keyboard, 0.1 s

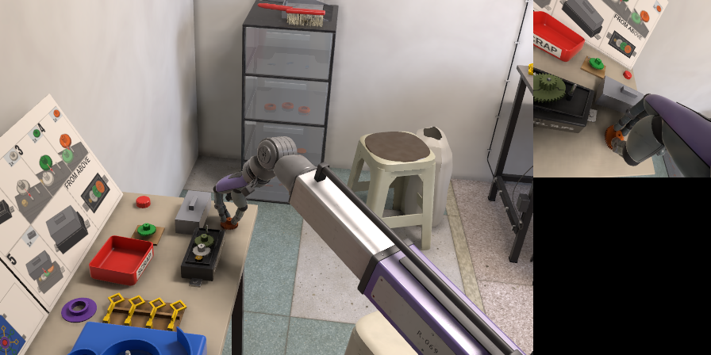R -62 803 1131, 0 100 0, -85 0 53, 9, tips 15 35 122, 24 59 122, 6 60 123, -8 29 70, -18 31 62. Base. Camera 827, 2 52 85, 100 -3 0

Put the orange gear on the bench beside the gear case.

> z2 thumb 0 -1 0 middle 0 1 0
